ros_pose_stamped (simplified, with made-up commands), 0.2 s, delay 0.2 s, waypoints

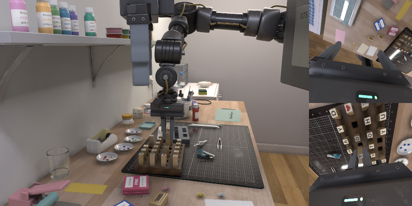R 509 -165 803, 0 1 -100, 98 -19 0, 14. L 559 298 1070, 0 0 -100, 0 -100 0, 110. Base. Camera 537 675 1106, 2 -98 -22, -100 -2 -2
right_pose: {position: {x: 0.5089, y: -0.1646, z: 0.8031}, orientation: {x: -0.770, y: -0.638, z: -0.002, w: 0.002}}
right_gripper: {position: 0.0140}
left_pose: {position: {x: 0.5590, y: 0.2984, z: 1.0705}, orientation: {x: 1.000, y: 0.000, z: 0.000, w: 0.000}}
left_gripper: {position: 0.1100}
base: {forward: 0.0000, left: 0.0000, turn_left: 0.000}

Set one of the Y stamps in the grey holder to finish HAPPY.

right_pose: {position: {x: 0.5099, y: -0.2246, z: 0.8431}, orientation: {x: -0.927, y: -0.375, z: 0.000, w: 0.003}}
right_gripper: {position: 0.0100}
left_pose: {position: {x: 0.5585, y: 0.2982, z: 1.0707}, orientation: {x: 1.000, y: 0.000, z: 0.000, w: 0.000}}
base: {forward: 0.0006, left: 0.0000, turn_left: 0.000}
